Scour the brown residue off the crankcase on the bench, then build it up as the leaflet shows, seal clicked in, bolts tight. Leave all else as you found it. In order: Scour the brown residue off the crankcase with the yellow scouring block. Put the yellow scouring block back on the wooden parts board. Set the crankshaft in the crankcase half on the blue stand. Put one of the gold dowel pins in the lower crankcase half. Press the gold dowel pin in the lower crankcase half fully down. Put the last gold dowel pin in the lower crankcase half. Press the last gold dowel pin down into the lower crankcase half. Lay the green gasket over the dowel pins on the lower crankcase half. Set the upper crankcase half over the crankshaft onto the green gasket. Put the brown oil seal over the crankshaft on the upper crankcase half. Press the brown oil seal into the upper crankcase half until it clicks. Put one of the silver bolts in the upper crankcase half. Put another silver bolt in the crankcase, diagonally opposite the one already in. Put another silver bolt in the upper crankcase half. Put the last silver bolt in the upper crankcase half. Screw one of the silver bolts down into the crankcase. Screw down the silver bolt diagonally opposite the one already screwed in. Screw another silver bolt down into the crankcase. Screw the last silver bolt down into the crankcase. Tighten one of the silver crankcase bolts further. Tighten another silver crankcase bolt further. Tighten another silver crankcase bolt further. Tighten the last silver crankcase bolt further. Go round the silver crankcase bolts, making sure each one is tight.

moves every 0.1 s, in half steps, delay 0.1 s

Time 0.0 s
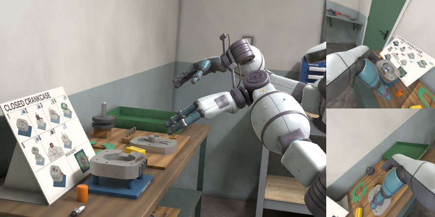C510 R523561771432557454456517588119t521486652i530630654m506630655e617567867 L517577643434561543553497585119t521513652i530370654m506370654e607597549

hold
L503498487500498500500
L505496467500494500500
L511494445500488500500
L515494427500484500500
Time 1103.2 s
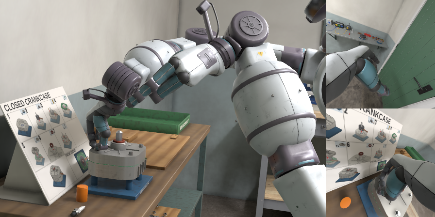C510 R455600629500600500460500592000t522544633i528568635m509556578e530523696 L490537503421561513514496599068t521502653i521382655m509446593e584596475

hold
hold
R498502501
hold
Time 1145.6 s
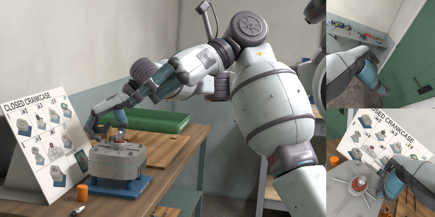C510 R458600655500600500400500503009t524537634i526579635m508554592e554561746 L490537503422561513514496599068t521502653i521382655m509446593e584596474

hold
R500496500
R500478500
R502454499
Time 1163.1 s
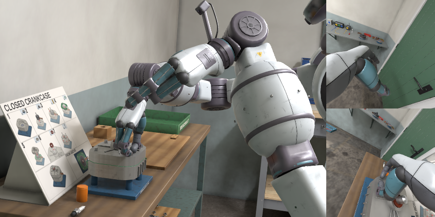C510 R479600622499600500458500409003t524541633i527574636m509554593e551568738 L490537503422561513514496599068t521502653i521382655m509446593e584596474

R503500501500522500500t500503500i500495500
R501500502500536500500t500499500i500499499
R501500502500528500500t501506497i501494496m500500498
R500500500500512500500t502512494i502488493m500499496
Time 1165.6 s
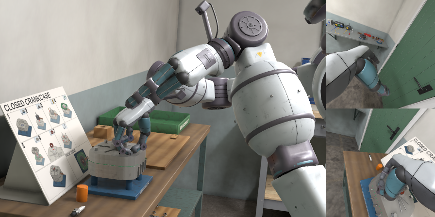C510 R479600623500600500415500447000t524544633i527569636m509556579e551568739 L490537503422561513514496599068t521502653i521382655m509446593e584596474

hold
hold
hold
R499504503500522500500
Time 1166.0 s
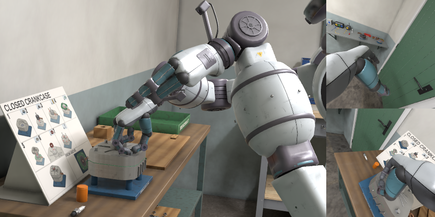C510 R480600623499600500408499461000t523544633i527569636m509556579e550569737 L490537503422561513514496599068t521502653i521382655m509446593e584596474

R501504502500538500500
R501504502500532500500
Re493494492
hold
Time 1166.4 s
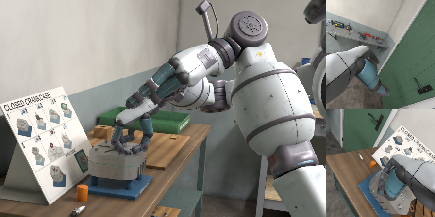C510 R480600623499600499403499478000t522544633i527569636m509556579e549570734 L490537503422561513514496599068t521502653i521382655m509446593e584596474

hold
hold
R499504503502520499500
R499504503502536499500
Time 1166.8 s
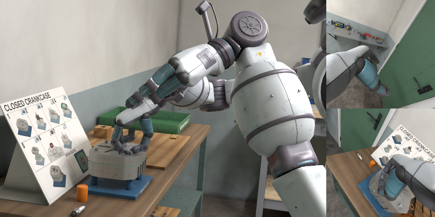C510 R480600623499600500402499479000t522544633i527569636m509556579e549569734 L490537503422561513514496599068t521502653i521382655m509446593e584596474

R500504500500532500500
hold
hold
hold
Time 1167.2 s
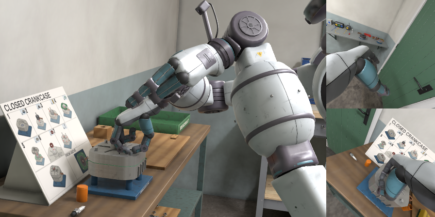C510 R480600624499600500400499497000t522544633i527568635m509556579e547570731 L490537503422561513514496599068t521502653i521382655m509446593e584596474

R500504500502520499500
R502504499502536499500
R501504497500530500500
R501504497500514500500t505517491
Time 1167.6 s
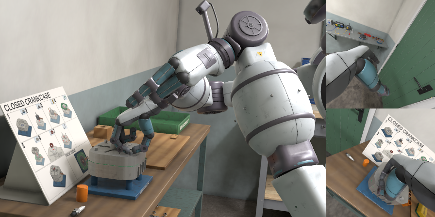C510 R480600624499600500400499509000t522544633i527568635m509556579e545571728 L490537503422561513514496599068t521502653i521382655m509446593e584596474

hold
hold
hold
R501504497502520499500e489498481
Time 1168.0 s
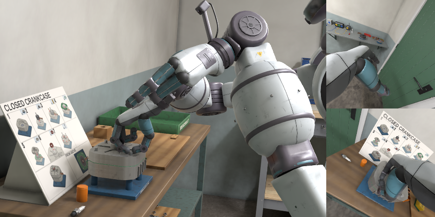C510 R480600624499600500401499515000t522544633i527568635m509556579e545571726 L490537503422561513514496599068t521502653i521382655m509446593e584596474

R501504497500536500500
R501504497500530500500
R501504497502514499500
hold
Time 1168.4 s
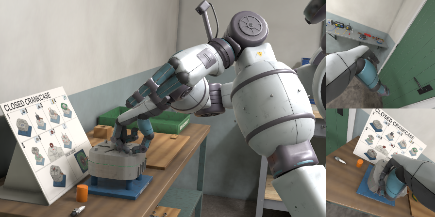C510 R480600624499600499405499531000t522544633i527568635m509556579e543572722 L490537503422561513514496599068t521502653i521382655m509446593e584596474

hold
R501504497500500500500t507517491
R500500500
hold
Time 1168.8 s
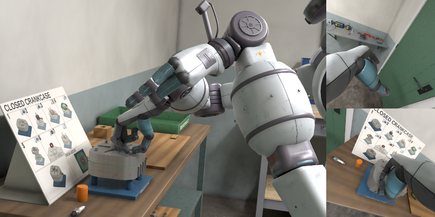C510 R480600624499600500406499533000t522544633i527568635m509556579e542572721 L490537503422561513514496599068t521502653i521382655m509446593e584596474

hold
hold
R500500500
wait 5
Rt506517491i503485491
R500500500
Rt505514493i502488493
Rt501505498i500495498
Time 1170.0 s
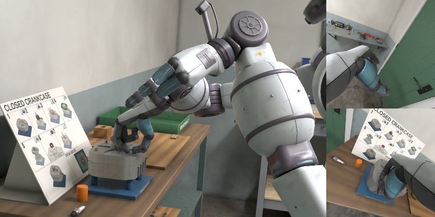C510 R480600624499600500406499533000t523544633i528568635m509556579e543572722 L490537503422561513514496599068t521502653i521382655m509446593e584596474

Rt499500500i500501500
Rt499499500
Rt500498500
Rt500498500i500501500
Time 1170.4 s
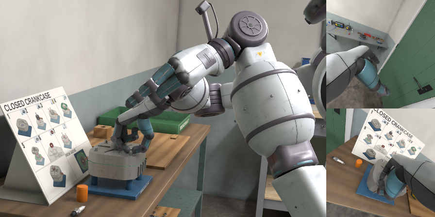C510 R480600624499600500406499533000t523544633i527569635m509556579e543571722 L490537503422561513514496599068t521502653i521382655m509446593e584596474

Rt500496500i499503500
Rt500494500i498509500m500499503
Rt501494500i499510500m500500507
Rt501497500i499507500m500500507
Rm500500507
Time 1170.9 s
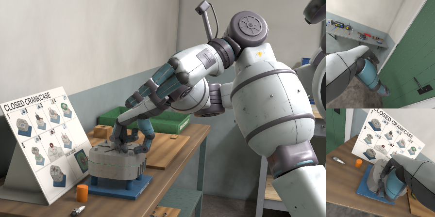C510 R480600624499600500406499533008t523538633i526577635m509555582e543572721 L490537503422561513514496599068t521502653i521382655m509446593e584596474

Rm500499506
Rm500499506
R499502498
R500502496
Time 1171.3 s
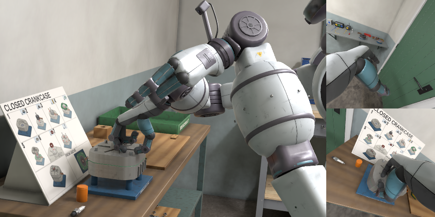C510 R480600624499600500406499533010t524537633i526579635m509555589e543572721 L490537503422561513514496599068t521502653i521382655m509446593e584596474

R500502496m500500501
hold
hold
R497500499499456498500
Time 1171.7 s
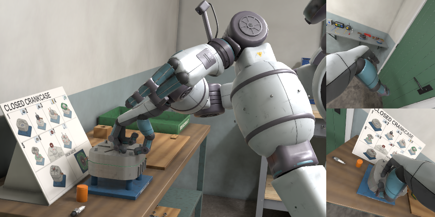C510 R480600623499600500406499533010t524537633i526579635m509554592e542572721 L490537503422561513514496599068t521502653i521382655m509446593e584596474

R497500499499414498500e533484576
R499498503500394500500
R500500500497394499500e537480575
R498498497496398500500e530470561
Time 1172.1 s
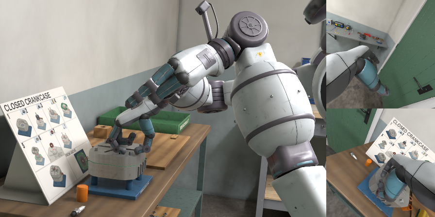C510 R480600623500600502401501487010t524537633i526579635m509554593e547569732 L490537503422561513514496599068t521502653i521382655m509446593e584596474

R496498497496406500500
R498498497496410500500
R498500497496414497500
R498498497497416499500
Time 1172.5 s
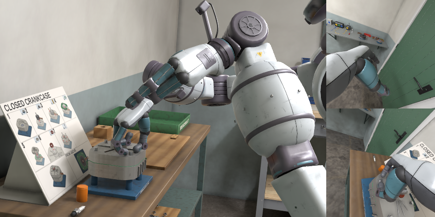C510 R480600623500600502430501428010t524537633i526579635m509554593e551564740 L490537503422561513514496599068t521502653i521382655m509446593e584596474

R498500497497446499500
R499502498497484499500
R500502500497504499500
hold
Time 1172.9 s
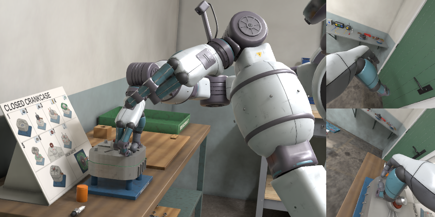C510 R479600622500600500462500408010t524537633i526579635m509554593e550565738 L490538503422561513514496599068t521502653i521382655m509446593e584596474

R500500500500502500500
hold
hold
Rt500502500i500497500
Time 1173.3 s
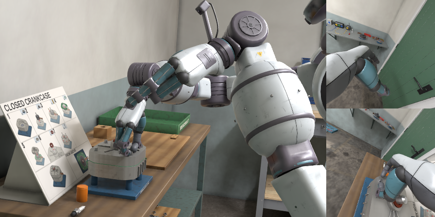C510 R479600622500600500460500409010t524537633i526579635m509554593e550565739 L490537503422561513514496599068t521502653i521382655m509446593e584596474

R503500501500502500500t501505500i501495500
Re499492503
R500502500500502500500i500495500
R498500501500502500500t500502500i500495500
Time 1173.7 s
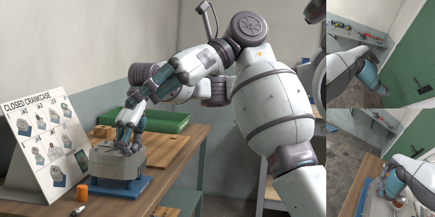C510 R480600622500600500459500409004t524541633i527575635m509554593e550565739 L490537503422561513514496599068t521502653i521382655m509446593e584596474

R500502500500506500500t500502500i501495500
R500500500500522500500t500498500i501495500
R500500500500536500500t500499500i500499500
R501500502500530500500t501506497i501495497m500500498
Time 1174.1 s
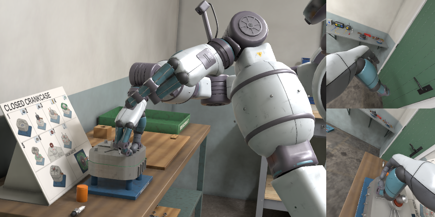C510 R479600622500600500453500412000t524542633i527570636m509554593e551564740 L490537503422561513514496599068t521502653i521382655m509446593e584596474

R501500502t501513494i502489493m500499496
Rt502517491i503485490
R500500500500500500500t502515493m500500496
Ri503485492m500500496
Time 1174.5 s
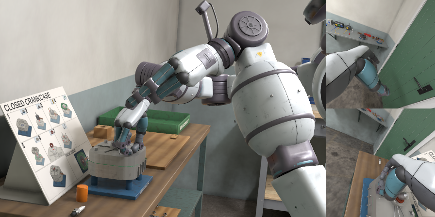C510 R479600623500600500441500419000t525544632i528569635m509554589e551564740 L490537503422561513514496599068t521502653i521382655m509446593e584596474

R500500500500510500500t501513494i502487493m500500496
R501500502500530500500m500500496
R499500503500536500500t501511495i502489494m500500496
R502500499500522500500t501511495m500500496
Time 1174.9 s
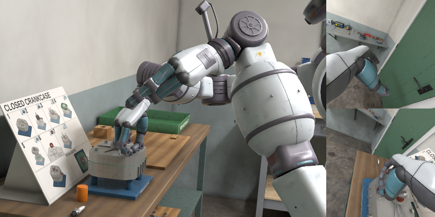C510 R479600623500600500434500425000t525545632i533568635m509554584e551564741 L490537503422561513514496599068t521502653i521382655m509446593e584596474

Rt502513494i497488492m500500496
Rt504514493i500486491m500501497
Rt505516491i502484489
R497502504500504500500m500502499
